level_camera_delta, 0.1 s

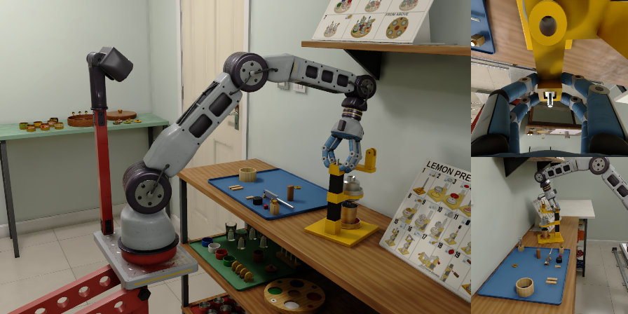R 320 395 1357, -26 92 -28, 73 0 -69, 29, tips 19 -22 146, 18 23 146, -18 23 146, -18 -22 146. Base. Camera 1449, 0 26 96, 100 -1 0

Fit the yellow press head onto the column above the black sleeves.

R500500500500500500487t500503499i500494499m500495499r500505499 B500500500
